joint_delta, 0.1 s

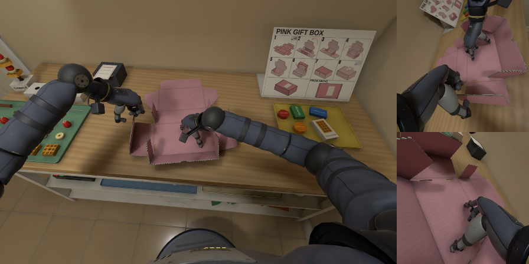R joints 44 28 -65 100 31 -63 33, 527 -36 12, 1 -1 -100, 85 52 1, 72, tips 12 -13 122, 19 105 124, 6 43 74, -13 80 121, -21 39 60. L joints 53 40 -49 93 75 -75 -27, 557 162 122, 1 8 -100, -41 91 7, 16, tips 14 -12 111, 22 -42 82, 6 -44 74, -10 -40 66, -21 -39 60. Torso joints 720. Base. Head -8 54. Camera 116 -9 602, 58 -8 -81, -14 -99 0

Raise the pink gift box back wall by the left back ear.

R491497491473509514490497t510502501i508505498m500500500r495507501l500500500 L555439468424488466421531t501520512i497467536m500500500r500500500l500500500 T499 B500500500
